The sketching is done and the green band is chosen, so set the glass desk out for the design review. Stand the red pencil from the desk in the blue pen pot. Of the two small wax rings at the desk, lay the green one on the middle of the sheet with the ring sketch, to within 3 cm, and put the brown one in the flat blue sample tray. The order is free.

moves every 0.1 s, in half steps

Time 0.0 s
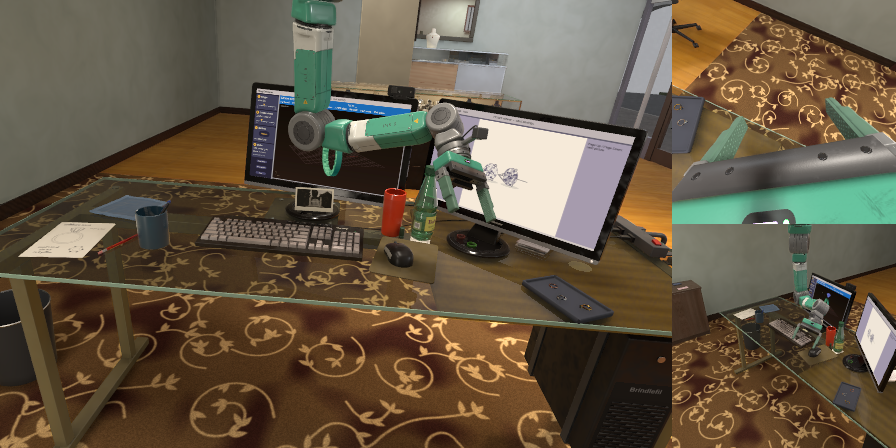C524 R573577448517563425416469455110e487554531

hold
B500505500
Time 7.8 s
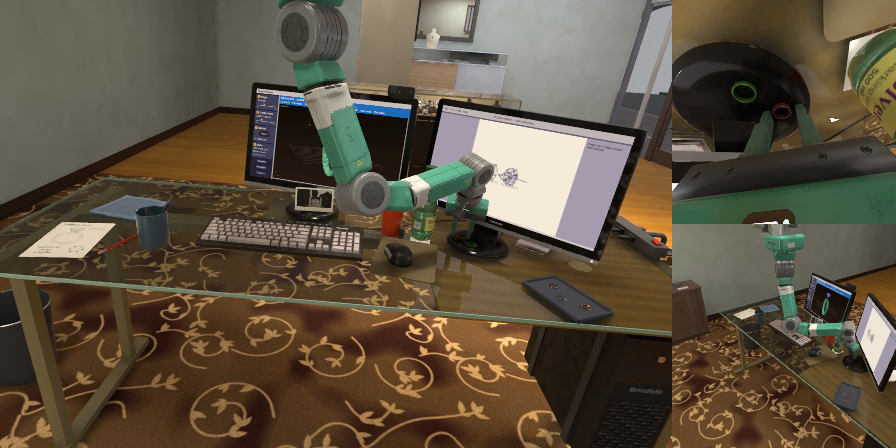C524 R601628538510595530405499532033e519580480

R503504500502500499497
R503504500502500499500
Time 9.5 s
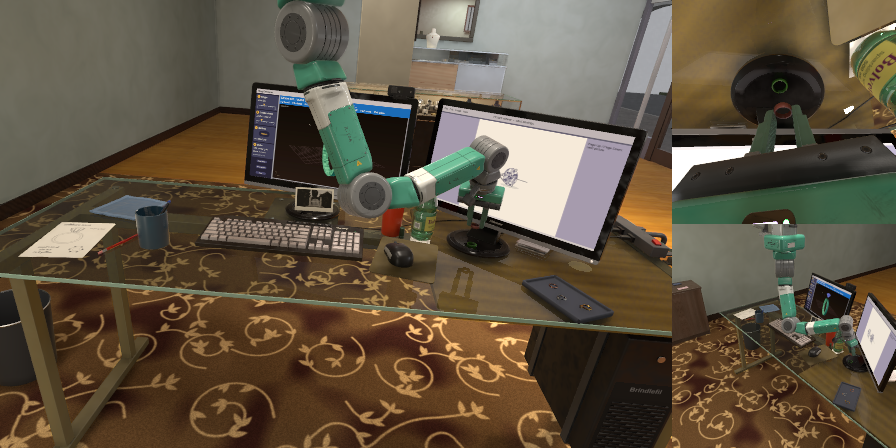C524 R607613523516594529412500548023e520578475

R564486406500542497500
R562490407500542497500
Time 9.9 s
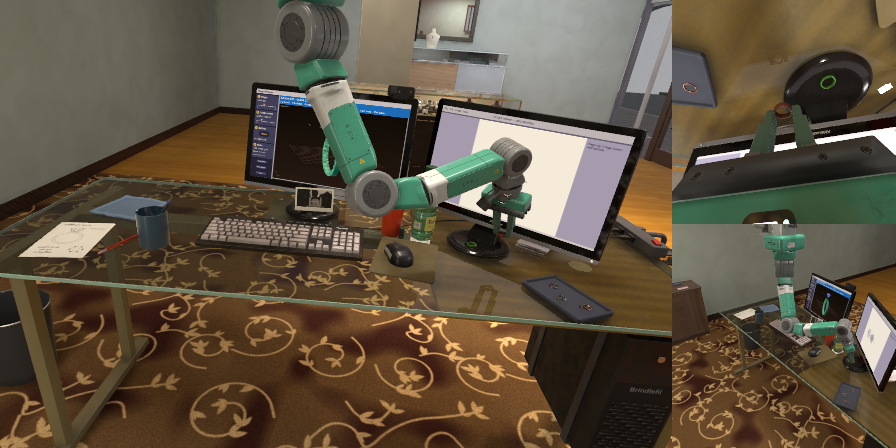C524 R619610504524594524429500571023e524576470

R564488406500542497500
R562490407500542497500
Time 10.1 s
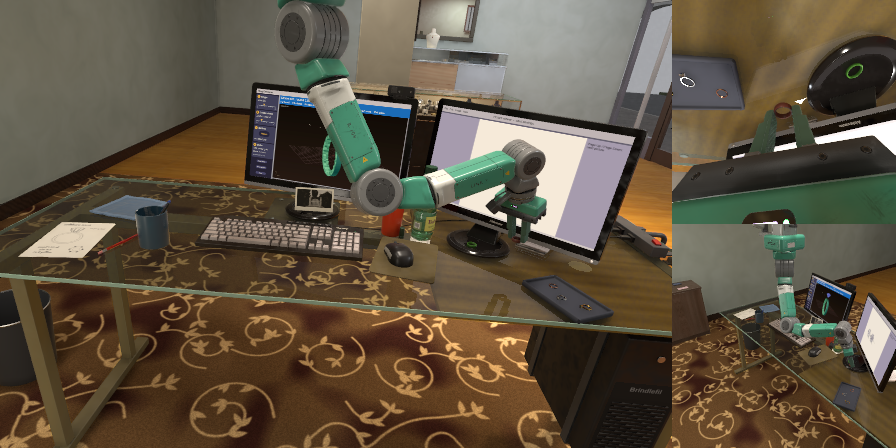C524 R626609495528594521440500580023e526574468

R561490405500544497500
R559488404500542497500
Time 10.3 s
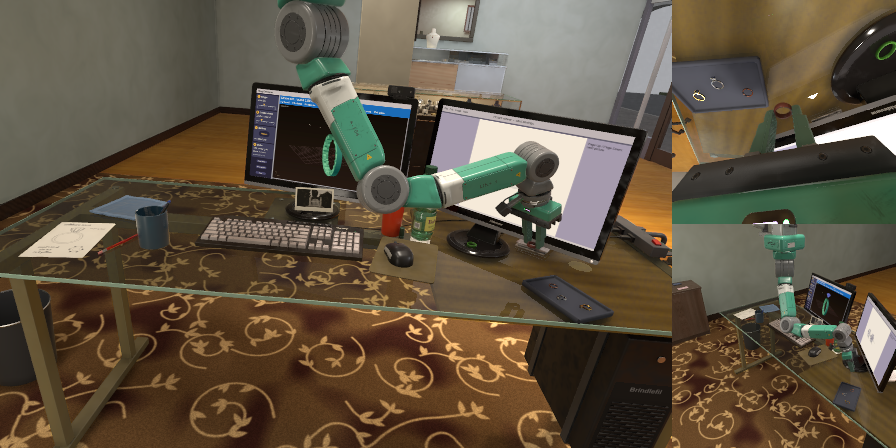C524 R632608485531593517452500588023e529571465

R561490405500542497500
R564498406500540497500
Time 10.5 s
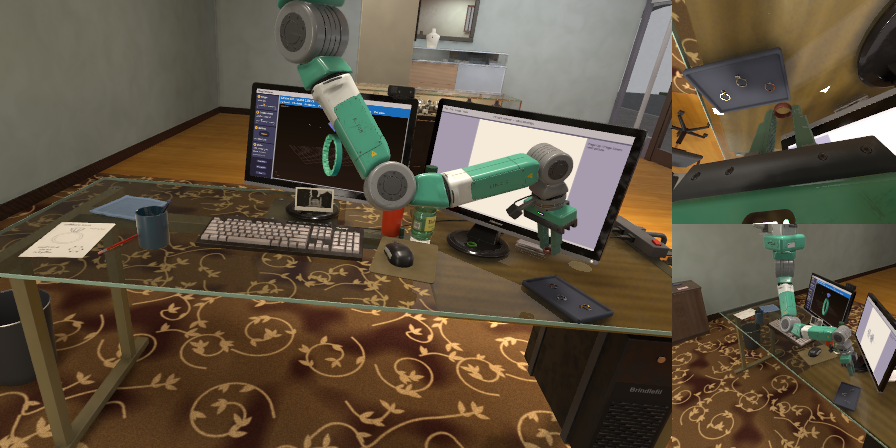C524 R637607476534593513465500594023e532568463

R562508414502538499500
R549524442502526499500
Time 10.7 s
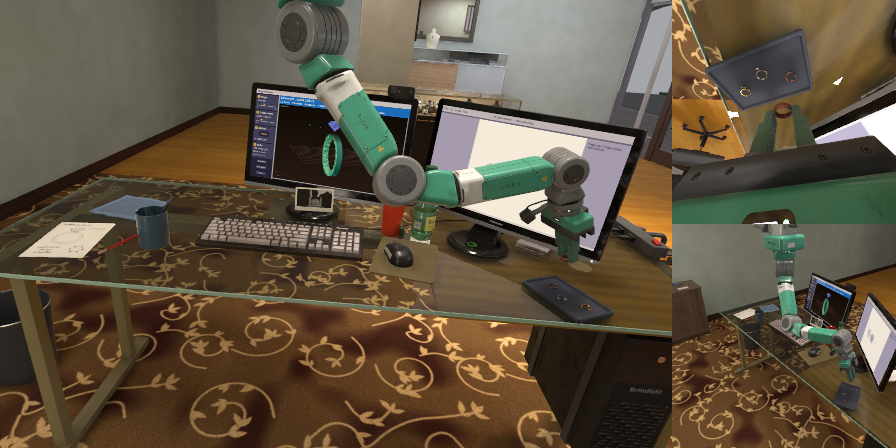C524 R644608467536593509478499598023e537564461

R535534470499514498500
R517528492
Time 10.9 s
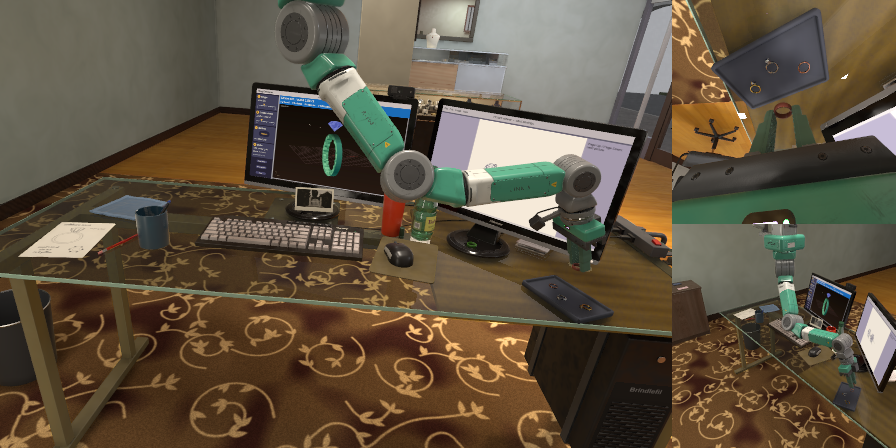C524 R648611463537593507484499599023e540562461

hold
R500502500500500500500
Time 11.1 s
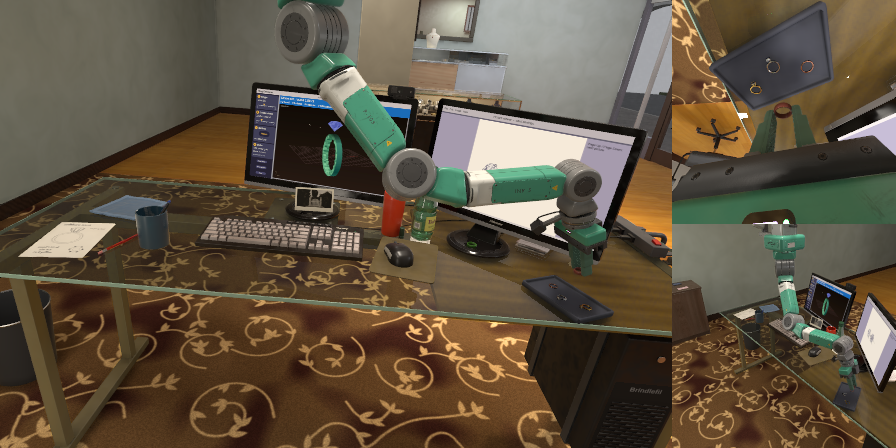C524 R648612463537593506484500599023e540562461

R498502501
hold
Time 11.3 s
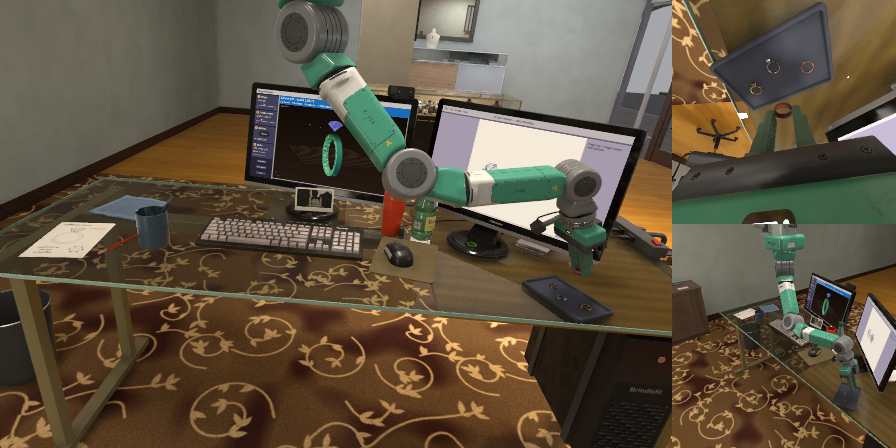C524 R648613463537593506484500599023e540562461

R502510503500496500500
R504528505500492500500
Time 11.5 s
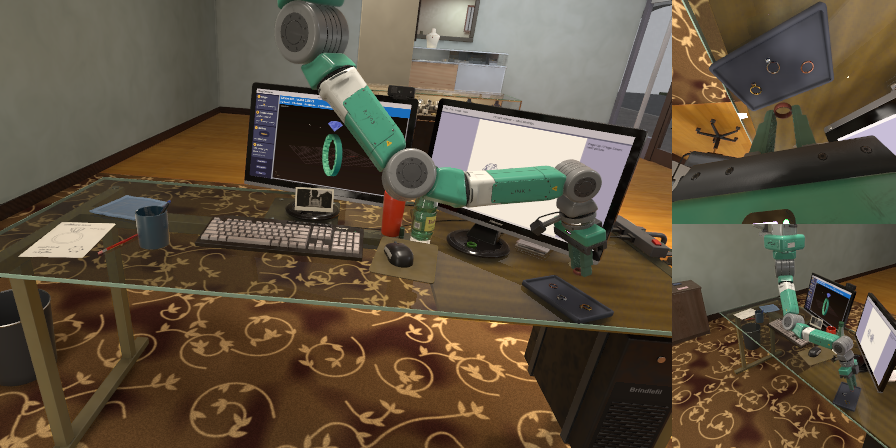C524 R648613463537593507484500599023e540562461

R506546508500488500500
R506556508500484500500
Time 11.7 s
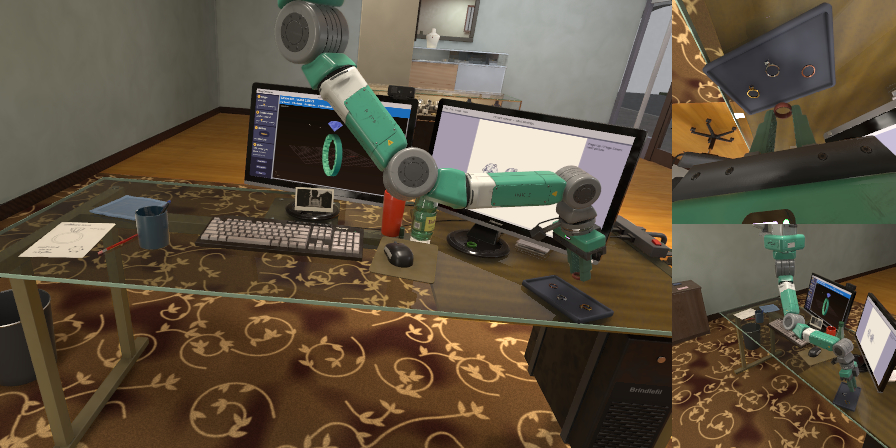C524 R649617464536593508480500598023e541561462

R508552507500486500500
R505542504500490500500
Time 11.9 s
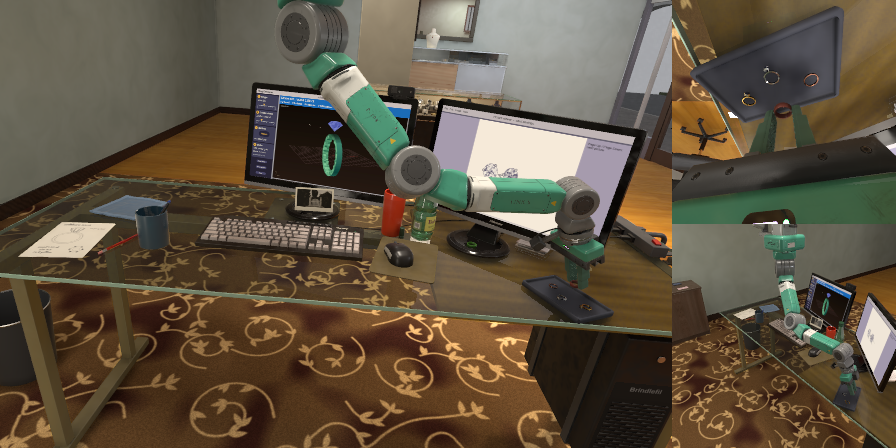C524 R650623465536593510475499597023e543560463

R502532503
R498528501
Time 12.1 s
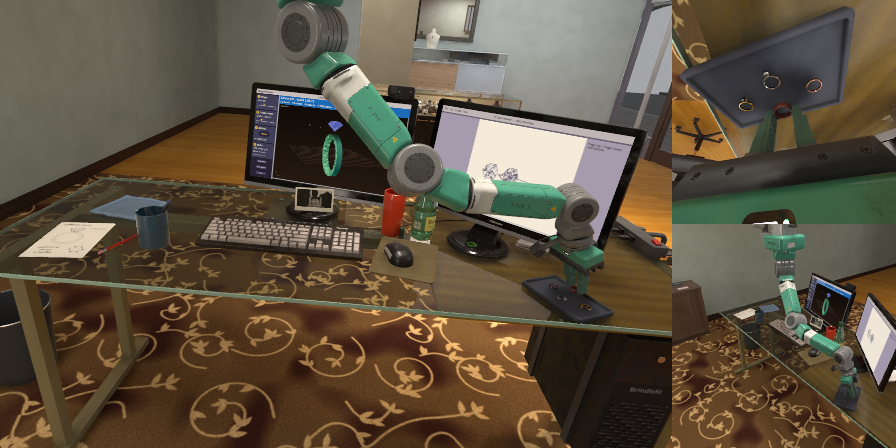C524 R650626465536593511473499596023e544560463

R498520501500500500509
R500510500
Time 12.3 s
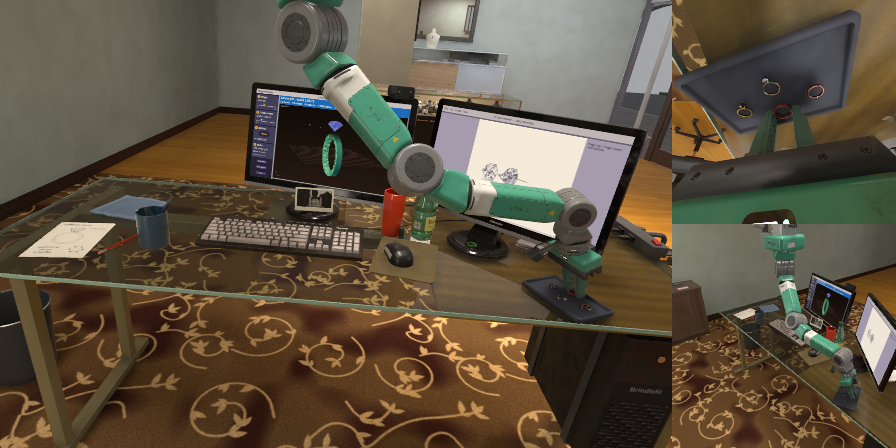C524 R650629465535593511473499596028e544560464

hold
hold
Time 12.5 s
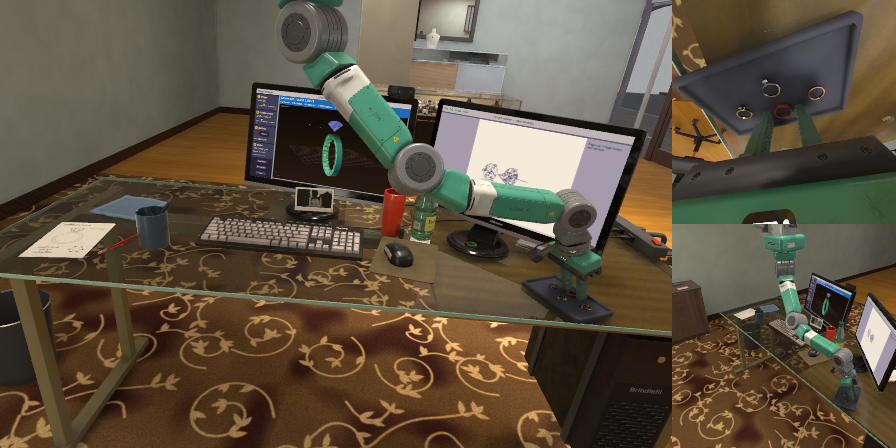C524 R650629465536593511473499596032e544560464

hold
hold
R492476499
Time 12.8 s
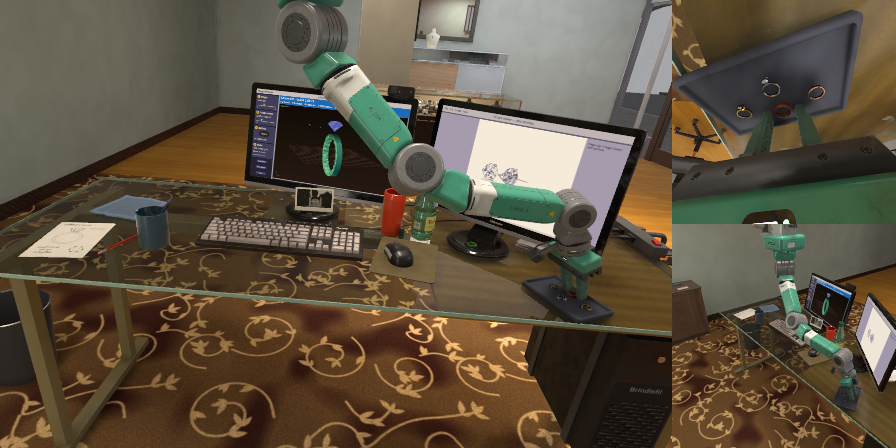C524 R650629465536593511473499596032e544560464

R483452501500498500510
R467436510
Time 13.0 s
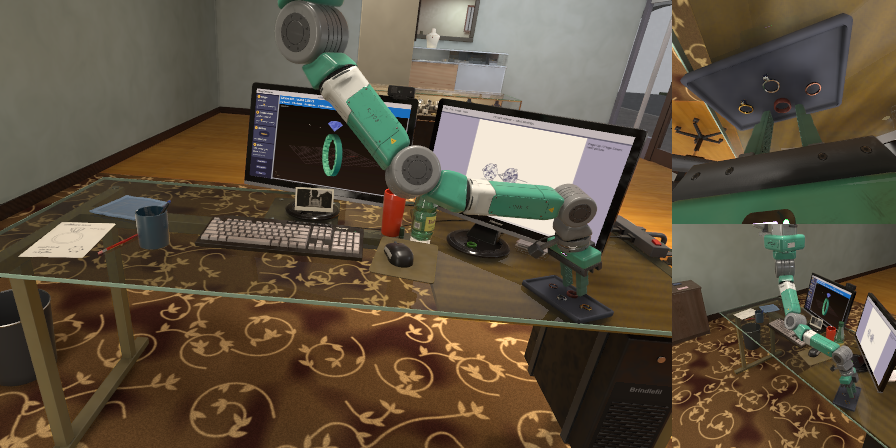C524 R649625465536593511472500596034e542561463

R457434526500498500500
R440446554498496501500
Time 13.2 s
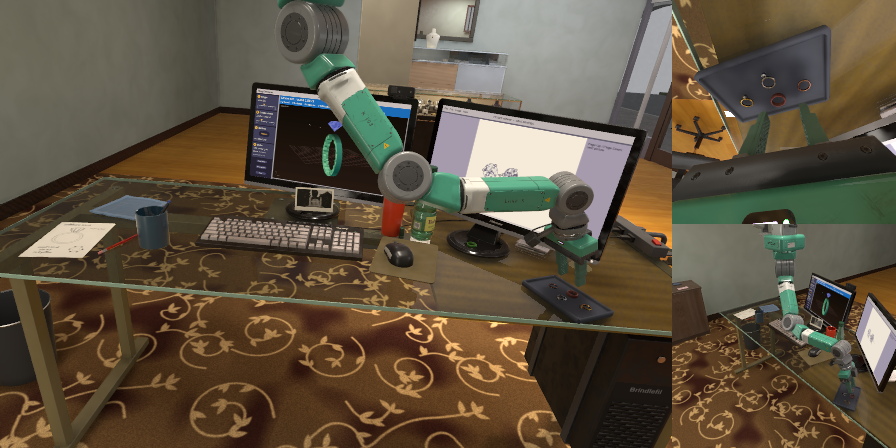C524 R645618467536593511472500596042e537564462

R429464575500494503500
R424480591500492503500
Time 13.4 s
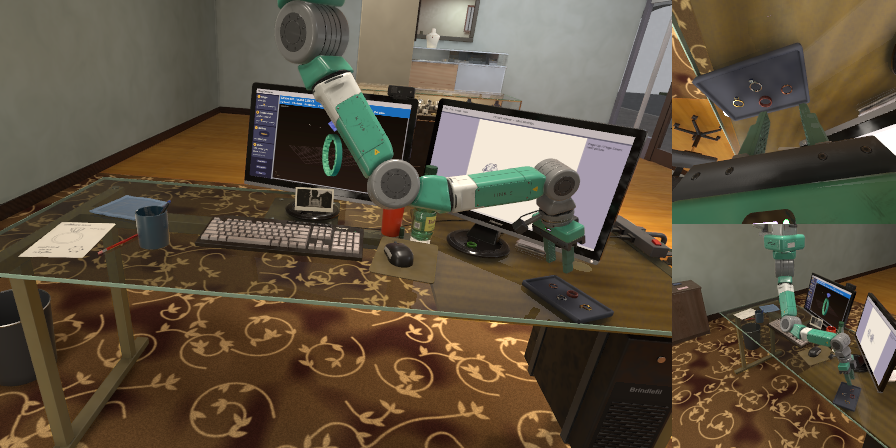C524 R638614474535593511470500595042e532569463

R422488595500492503500
R425490596500492503500e448540548
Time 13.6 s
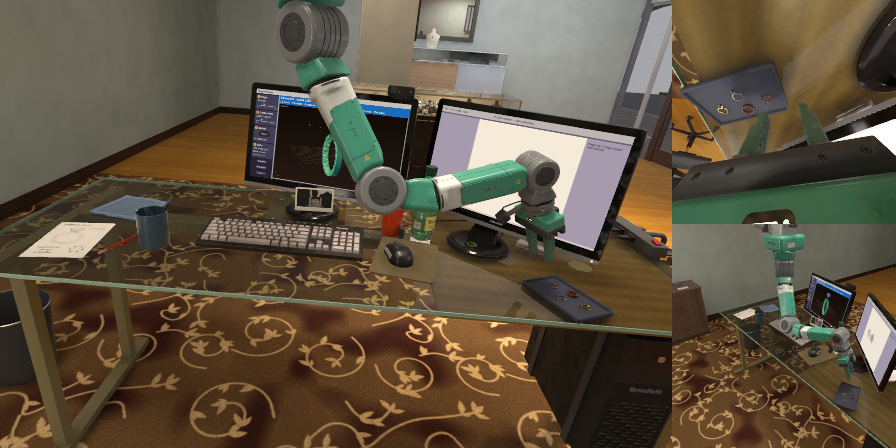C524 R631612483534593512468500595042e526574467

R425492596500492503500
R425492596500492503500
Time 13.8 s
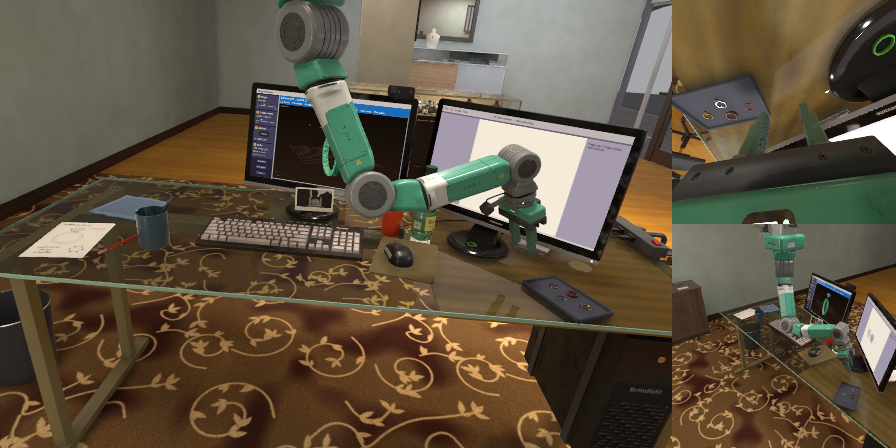C524 R624611492534593512465500594042e521577472

R423492597498492504500
R426490595498492504500
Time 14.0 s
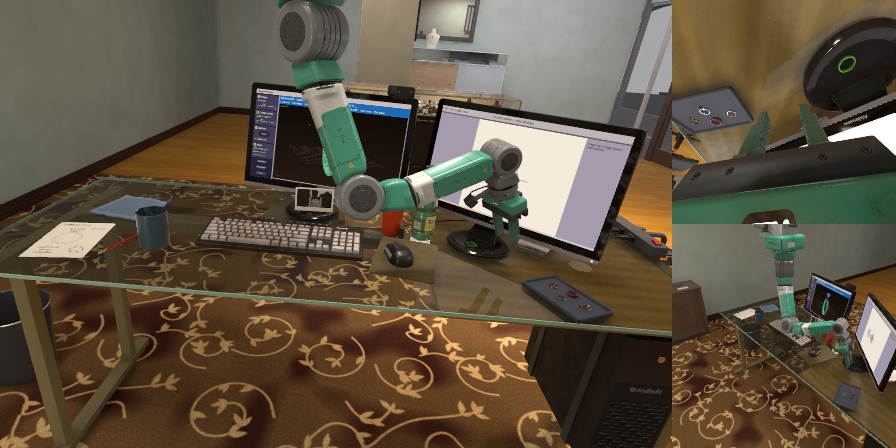C524 R616610502532594513463500593042e516580476

R428494593500492503500
R434510591500492503500
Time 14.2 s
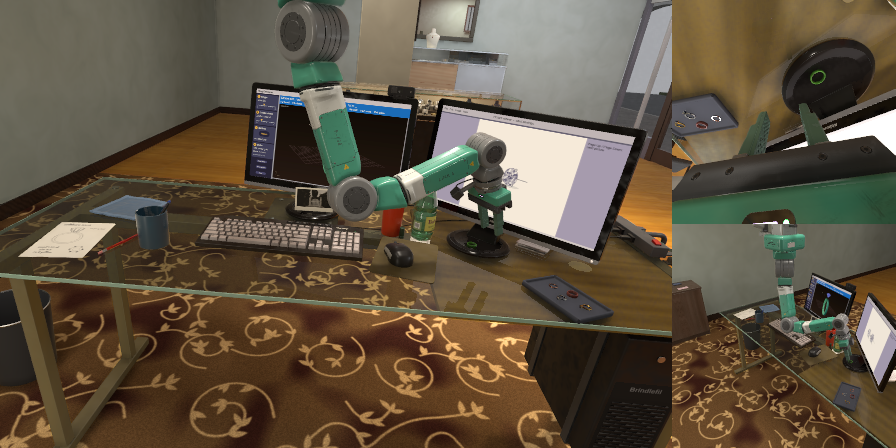C524 R609610511531594513460500592042e512582481

R448526583500494503500
R474540558500496503500
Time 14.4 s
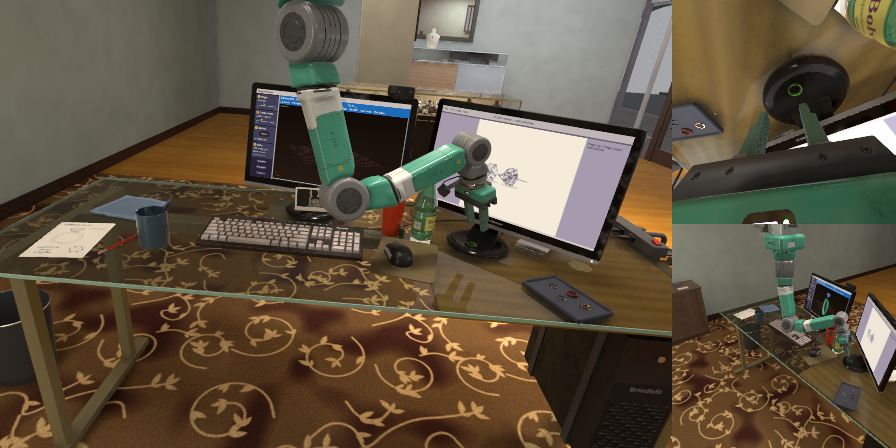C524 R604612520530594514458500591042e508584485

R495544529
R505530509
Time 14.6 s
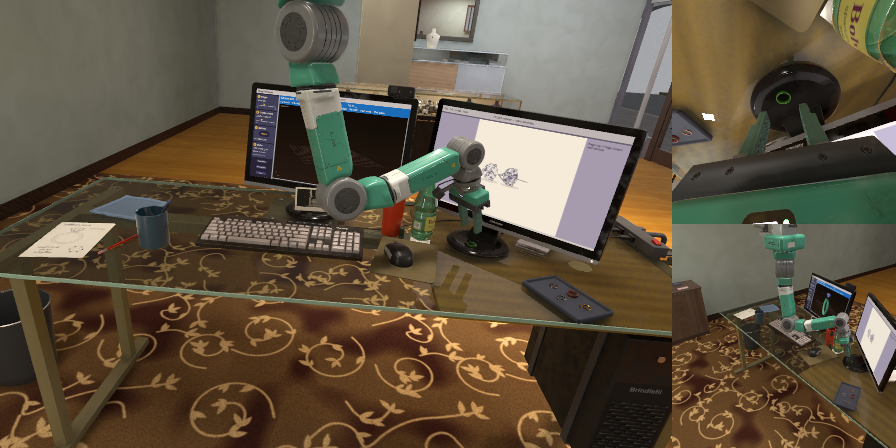C524 R603616523529595514458500591042e507584486

R504512502
hold
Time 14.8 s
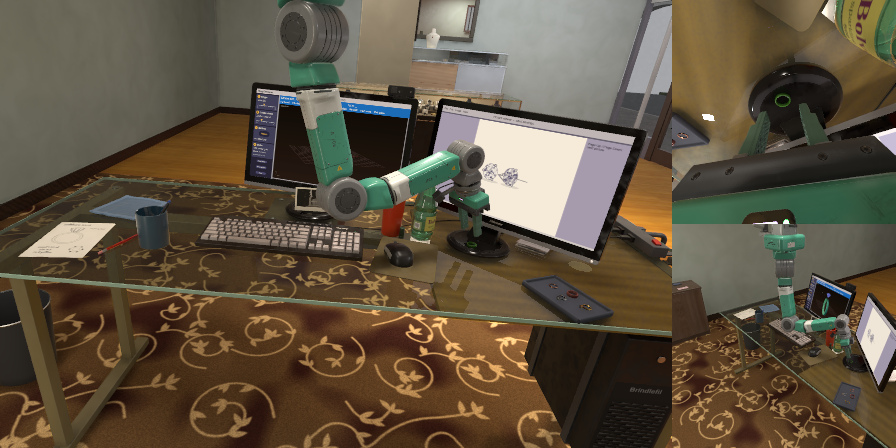C524 R603618523529595514458500591042e507584486

hold
R507518502500500500497
R512534506500500500496
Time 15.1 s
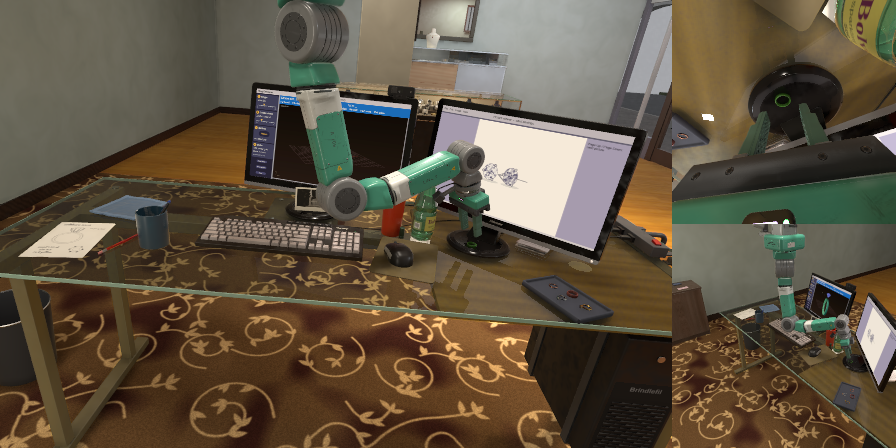C524 R603619524529595514458500591040e507584486

R515542506
R512536506502500499497
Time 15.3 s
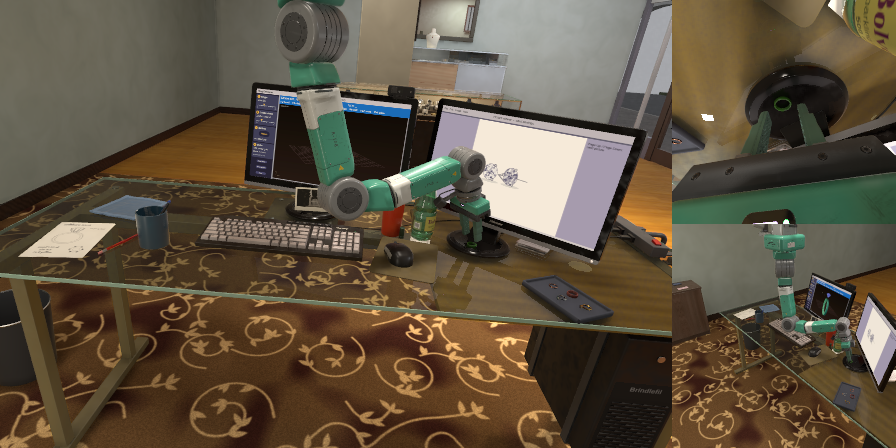C524 R605623524529595514458500591038e508584485

R508532504
R507526502
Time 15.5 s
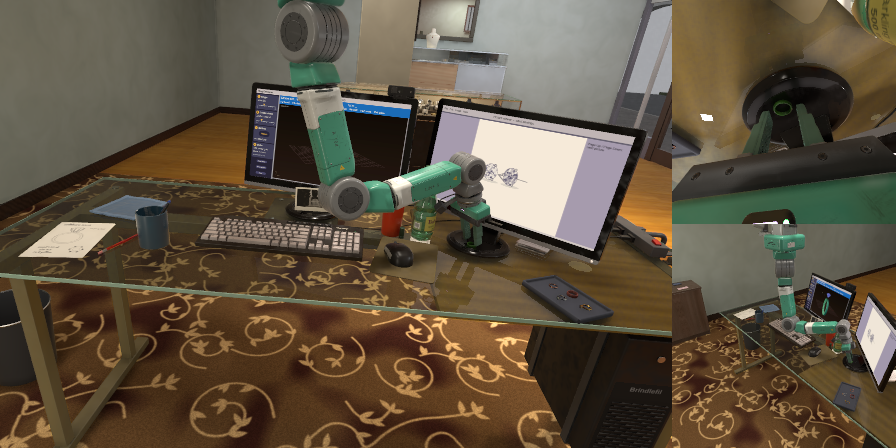C524 R606626525530594514458500591035e509584485

R504516502
hold
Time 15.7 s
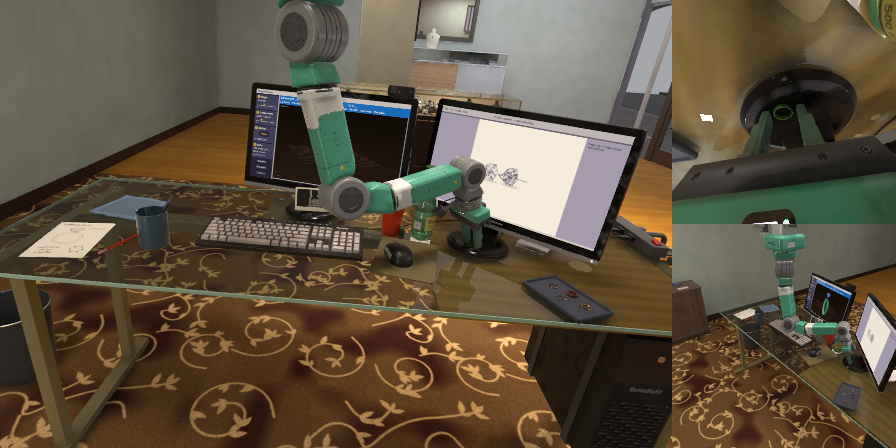C524 R606628525530594514458500591035e509583485

hold
R500502500500500500497
R500502500500500500496
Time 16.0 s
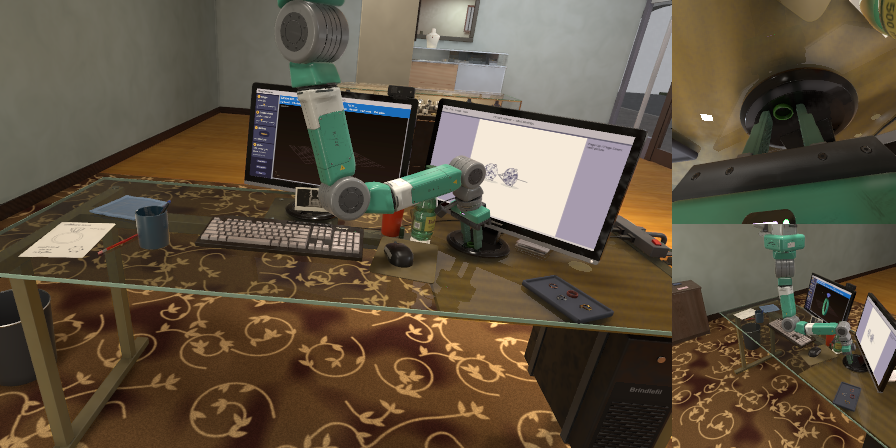C524 R606628525530594514458500591035e509583485

hold
R500502503500500500497
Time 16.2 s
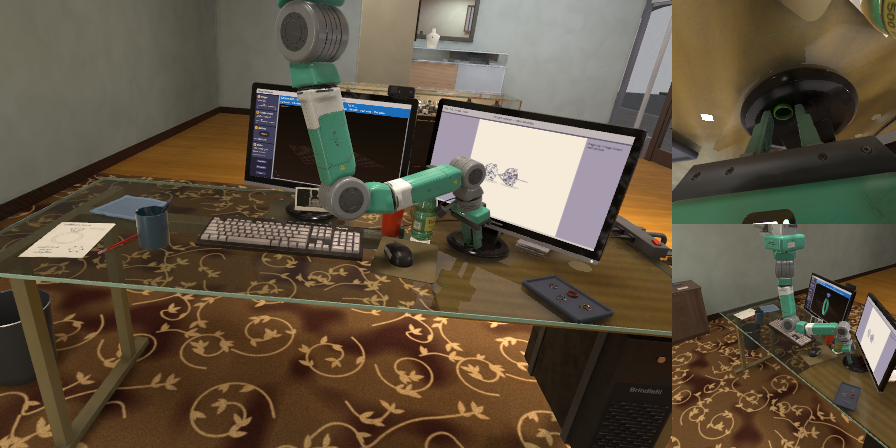C524 R607628525530594514458500591031e509583485

hold
R501502502500500500497
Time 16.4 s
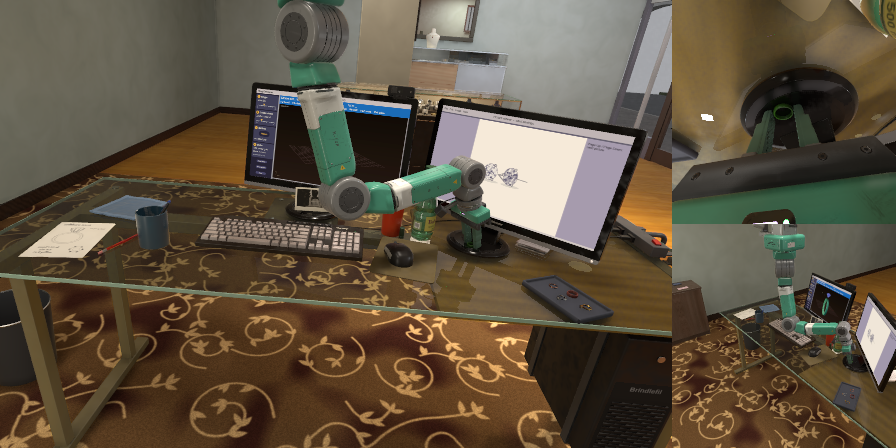C524 R607628525530594514458500591028e509583485

hold
R500502500500500500497
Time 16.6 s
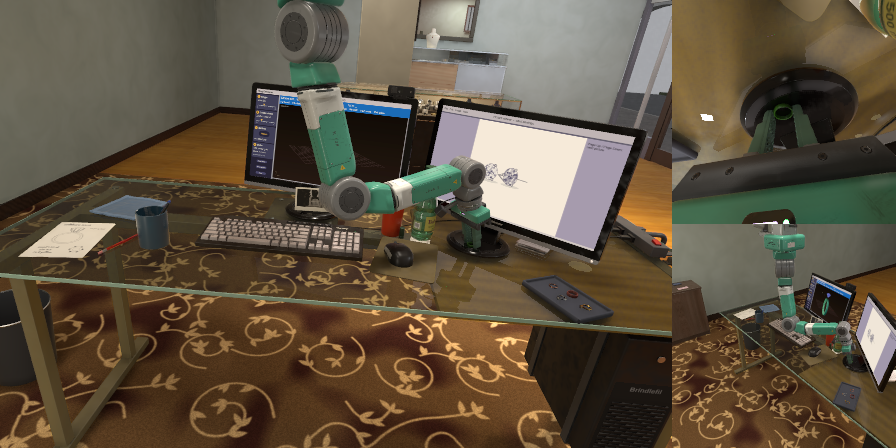C524 R607628525530594514458500591026e509583485

hold
hold
R500502500500500500496
R500502500500500500509
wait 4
